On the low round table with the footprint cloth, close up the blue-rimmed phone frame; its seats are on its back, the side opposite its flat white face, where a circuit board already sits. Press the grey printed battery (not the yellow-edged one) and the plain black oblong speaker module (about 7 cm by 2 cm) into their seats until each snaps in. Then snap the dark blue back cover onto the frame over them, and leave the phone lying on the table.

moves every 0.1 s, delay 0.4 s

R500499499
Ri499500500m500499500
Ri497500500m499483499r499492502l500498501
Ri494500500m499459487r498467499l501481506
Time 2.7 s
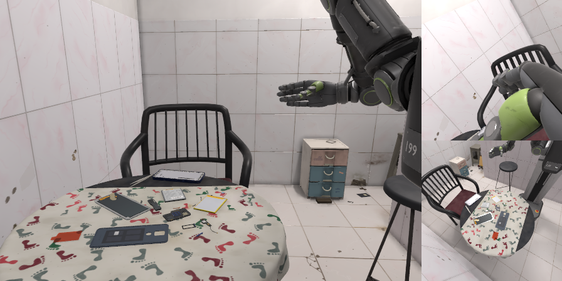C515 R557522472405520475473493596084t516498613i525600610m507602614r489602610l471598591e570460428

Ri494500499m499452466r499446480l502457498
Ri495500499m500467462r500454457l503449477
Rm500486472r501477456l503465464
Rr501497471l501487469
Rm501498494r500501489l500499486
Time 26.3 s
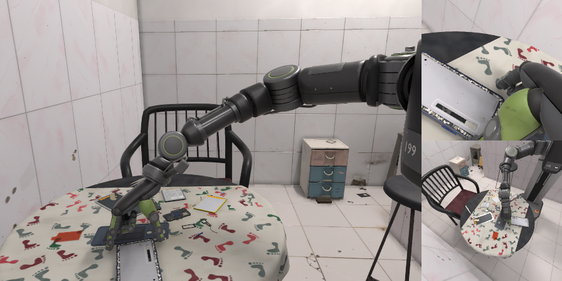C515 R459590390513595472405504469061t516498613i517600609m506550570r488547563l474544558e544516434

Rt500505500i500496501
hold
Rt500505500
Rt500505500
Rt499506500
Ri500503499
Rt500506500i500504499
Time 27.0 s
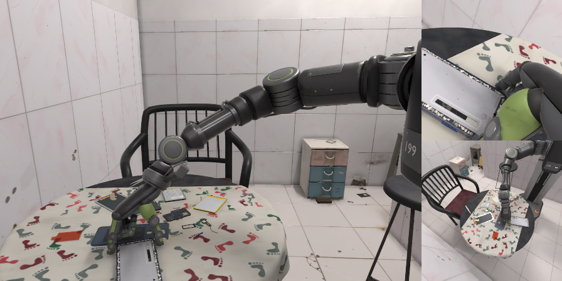C515 R459591390513595472405504469056t517501613i517596610m506550570r488547563l474544558e544516434

Rt500506500
Rt500506500
Rt500506500
Rt500506500
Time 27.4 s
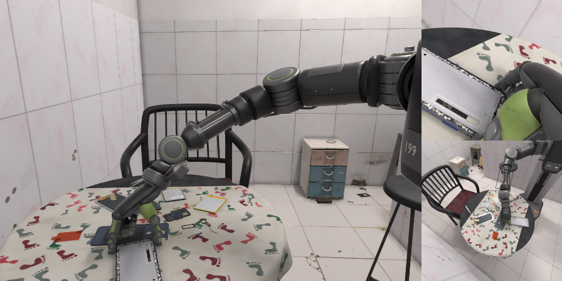C515 R459591390513595472405504469054t516504613i517598610m506550570r488547563l474544558e544516434

hold
Rt500503501i500498501
Rt500507500i500494502m500500499r500500499l500500499
Rt500512500i500490503m500500497r500500498l500500498
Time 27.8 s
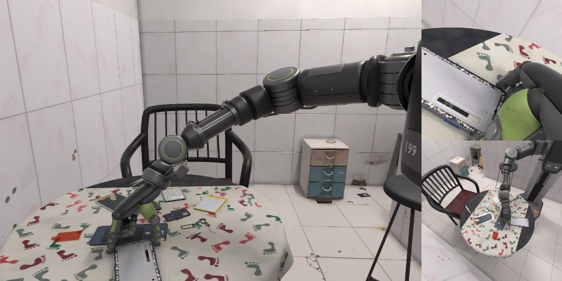C515 R459591390513595472405504469053t517507613i517601609m506550570r488547563l474544558e544516434

hold
Rt500513500i500492502m500500497r500500498l501500498
Ri500492502m500500497r500500498l501500498
Rr500500498
Rm500500497r500500498l500500498
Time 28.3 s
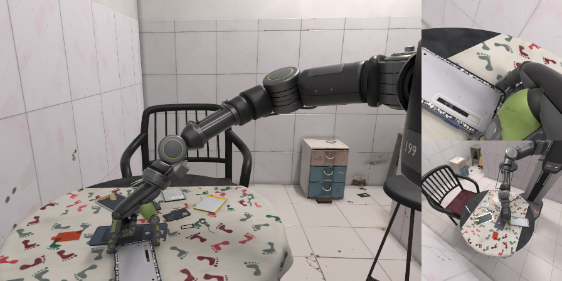C515 R459591390513595472405504469051t517507613i517598610m506550569r488547562l474544557e544516434

hold
Rm500500498r500500498l500500498
R500498499501501501500m500500498r500500498l500500498
R501488496508500503500e500484502
R502476493516500505500m500500498r500500498
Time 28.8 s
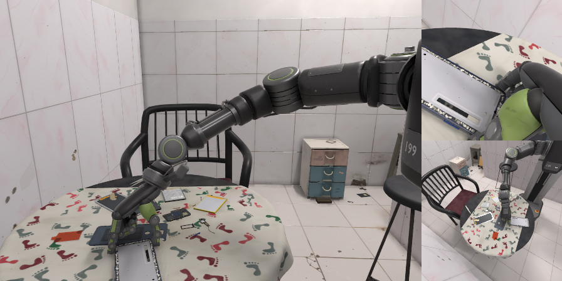C515 R459591390513595472405504469050t516507613i517598610m506550564r488547559l475544554e544516434

R503469490520500506500e497459497
R504469489521500506500e495462492
R504471488522500506500e495465488
R504472486522500507500e494469485
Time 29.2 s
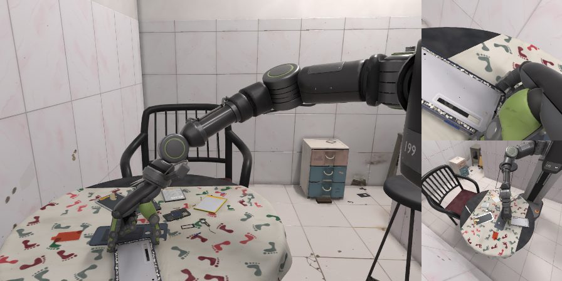C515 R459587389510598481405504470050t516508613i517598610m506550562r488547557l475544552e543510434

R505474484522500507500
R505475482521501507500
R506475480521501507500
R506477479521500506500
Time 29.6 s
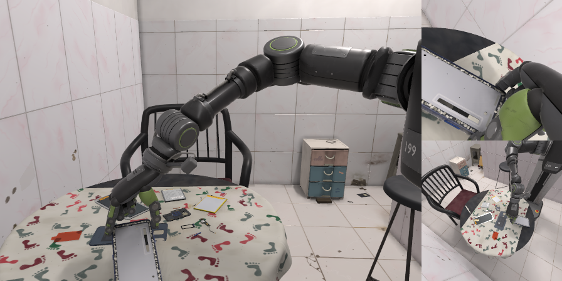C515 R460576385501600510404504471050t516508613i517598610m506550561r488547556l475544552e541496430

R507480477522500506500
R507482476522500506500
R508484474522500506500e490491461
R508485473522500506500e491495459
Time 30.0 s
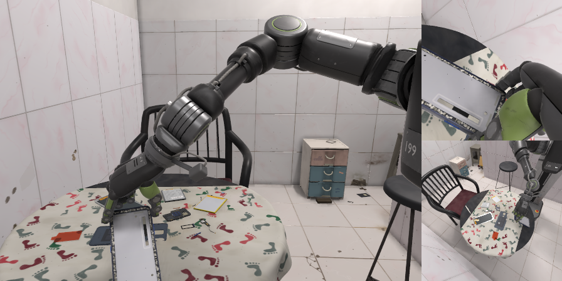C515 R462567379492593537404503473050t516508613i517598610m506550561r488547556l475544552e538487421

R509487472521500506500e492498456
R509489471521500506500e494500454
R509492470521499506500e495505452
R509495471522499506500e497510452
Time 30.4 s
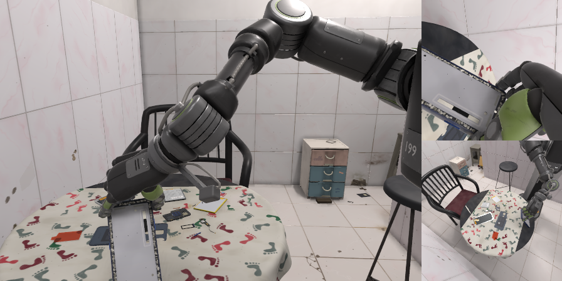C515 R464560370485577562404502473050t516508613i517598610m506550561r488547556l475544552e535483405

R508497473520500506500
R508499476518500505500
R507500479515500505500e501518468
R506500481513499504500e499521478
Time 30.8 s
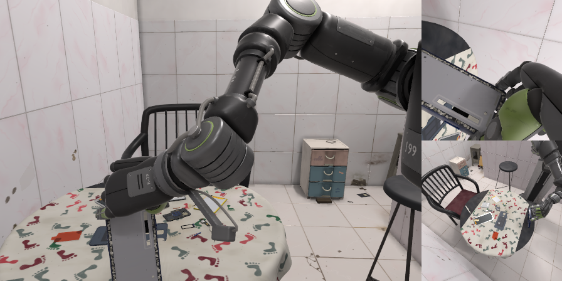C515 R468556360479555581404502473050t516508613i517598610m506550561r488547556l475544552e533484387

R504500488509500503500e499516488
hold
hold
hold
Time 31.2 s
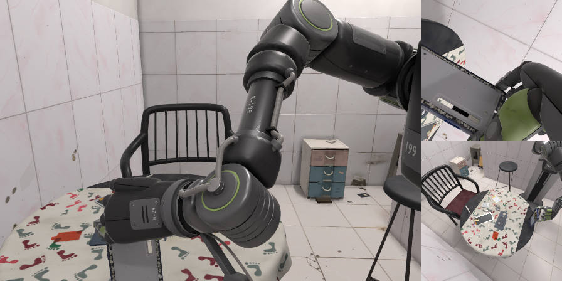C515 R470555351476535591404501474050t516508613i517598610m506550561r488547556l475544552e533491374

hold
hold
hold
hold
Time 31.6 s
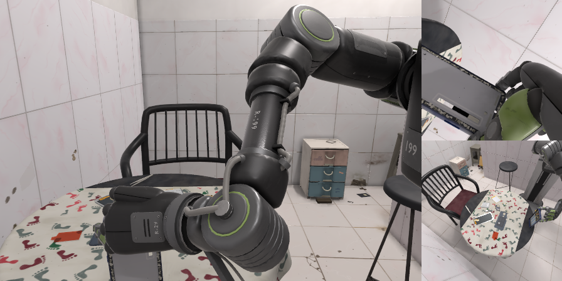C515 R471556350475531592403501474050t516508613i517598610m506550561r488547556l475544552e533493373

hold
R501500500
R502500500500500501500
R503500500
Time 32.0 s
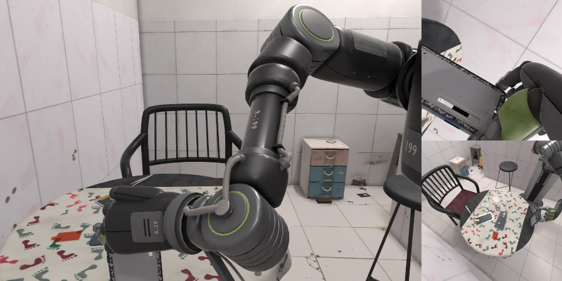C515 R471556350475531592403501474050t516508613i517598610m506550561r488547556l475544552e533493373

R503500499501500502500
R503500499
R503501499500500502500
R502500500
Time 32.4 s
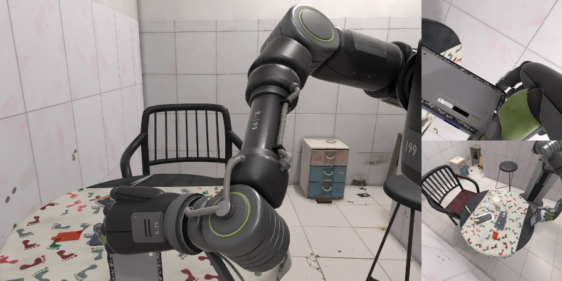C515 R471556350475531592403500474050t516508613i517598610m506550561r488547556l475544552e533493373

hold
hold
R501500500
R501501499
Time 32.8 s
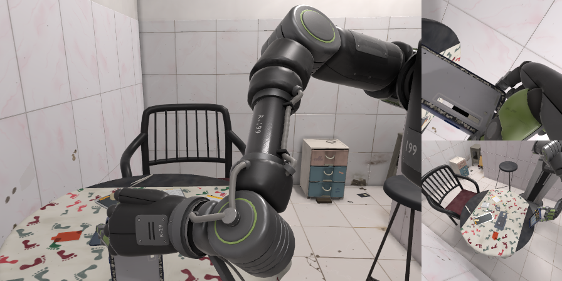C515 R472556350474530592404498474050t516508613i517598610m506550561r488547556l475544552e533494372

hold
hold
hold
R500499501t501518499i500486503r500501499l500501500
Rt503535493i501470503m500500502r500501500
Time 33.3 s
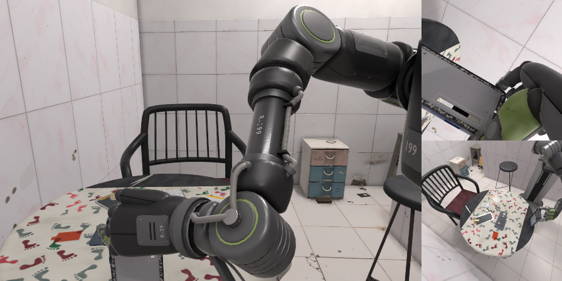C515 R472556350474530592403498474050t516508613i517598610m506550561r488547556l475544552e533494372

Rt506552482i504453498
Rt504544488i503461501m500500501
Rt501515499i501487503m500500499
Rt501498500i501501500
Rt501497500i500501500
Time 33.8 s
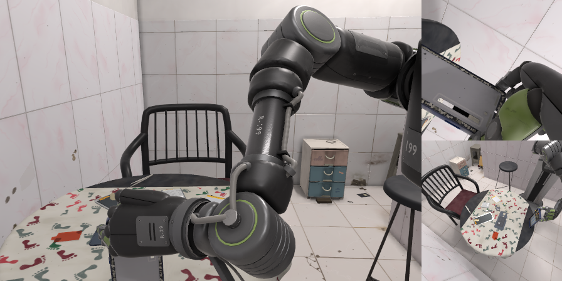C515 R472556350474530592403498474048t515510613i517598610m506550563r488547556l474545552e533494372

Rt501497500
Rt500498500
Rt500497500
hold
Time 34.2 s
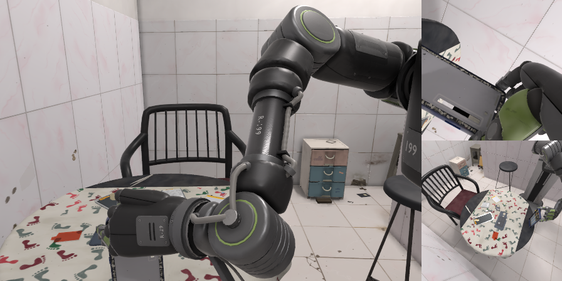C515 R472556350474530592403498474051t515507613i518599609m506550562r488547556l474545552e533494372

hold
hold
hold
hold
hold
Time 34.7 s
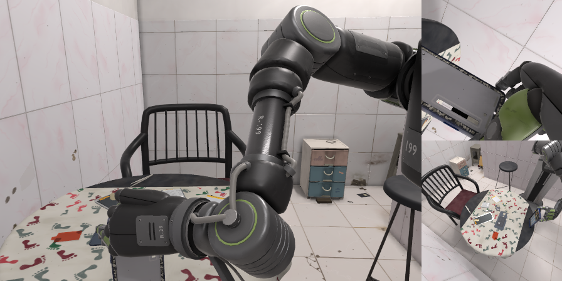C515 R472556350474530592403498474055t515503613i517598610m506550562r488547556l474545552e533494372

hold
R500500500
R499500499
Rt500497500m500500502r500500501l500500501e498505503
R499499499t501496500i500501499m500500504r500499502l500499502
R499499500t501496500m500500505r500499504e497506505
R499499500i500502499m500500505r500499504l500498503e498504503
Rm500500504r500500504
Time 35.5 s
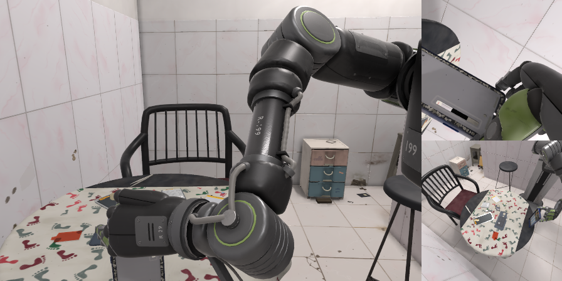C515 R471556350474530592403498474055t515503613i517598610m506550562r488547556l474545552e533494372

R500499500t500499500m500500504r500500503l500500504
Rr500500503
hold
hold
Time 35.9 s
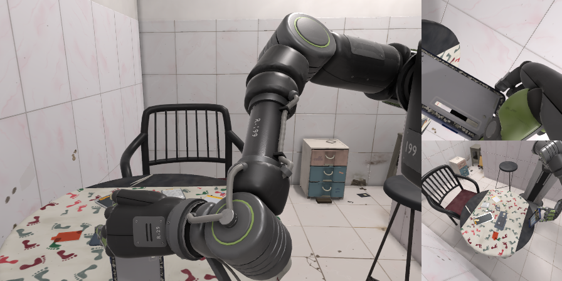C515 R471556350474530592403498474058t516499613i517596610m506549568r488546561l474543555e532496374

hold
R502498495
R504497489
R505497486
R505496486
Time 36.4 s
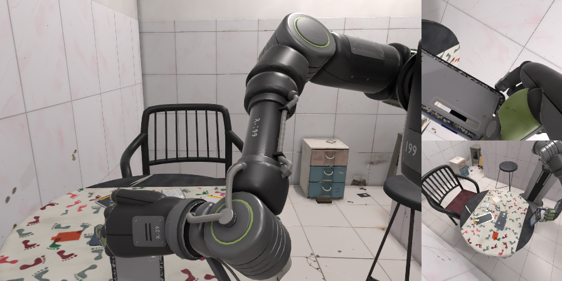C515 R471556350474530592403498474059t516498613i517597610m506549570r488546564l474544558e532496374

R504490486496499499500
R504483486492498497500
R504477487488498495500
R504475488487498495500e499483516
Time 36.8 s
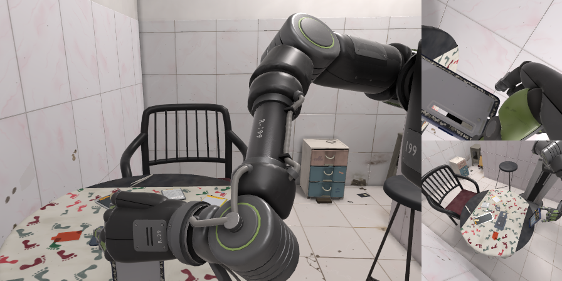C515 R472555345475530592403498474059t516498613i517597610m506549570r488546564l474544558e533497370

R503481492490499496500
hold
hold
R501500500
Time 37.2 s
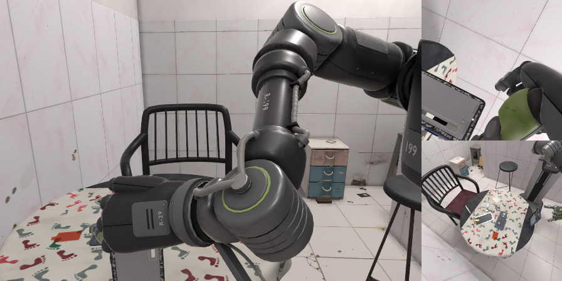C515 R474548340474543586404500472059t516498613i517597610m506549570r488546564l474544558e534491374

hold
Rm500500501
Ri502503499m499501510
Ri505503500m499508530
Ri506503500m500534541
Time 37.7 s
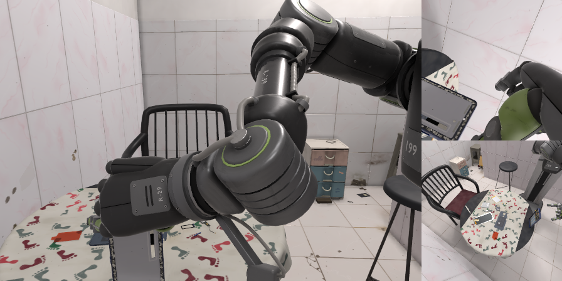C515 R474546339475547584404500471059t516498613i517597610m506549570r488546564l474544558e533489375

Ri506503500m501548533
Ri504501500
Rm501524502
Rm501512499
hold
